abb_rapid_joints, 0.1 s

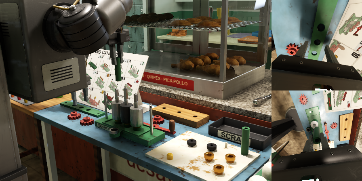R joints 118 -1 -105 105 -68 23 108, 434 10 289, 0 -1 -100, 100 -3 0, 24. L joints 88 44 -118 104 -62 -8 58, 473 330 47, 0 0 -100, 100 0 0, 57. Torso joints 804. Base. Camera -442 -908 557, 69 65 -30, 67 -74 -5
T_ROB_R: MoveAbsJ [117.9,-1.4,-105.0,104.7,-68.0,23.3,108.4], vmax, fine, tool0;
T_ROB_R: g_MoveTo 23.8;
T_ROB_L: MoveAbsJ [88.1,43.7,-117.6,103.9,-62.1,-8.0,58.3], vmax, fine, tool0;
T_ROB_L: g_MoveTo 56.9;
Set_torso [803.8];
Set_base [0.0,0.0,0.0];

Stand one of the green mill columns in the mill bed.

T_ROB_R: MoveAbsJ [116.1,-8.7,-105.6,99.2,-66.5,22.5,110.5], vmax, fine, tool0;
T_ROB_R: g_MoveTo 0.0;
T_ROB_L: MoveAbsJ [88.0,43.7,-117.6,103.9,-62.1,-8.1,58.4], vmax, fine, tool0;
Set_base [0.2,0.0,0.0];
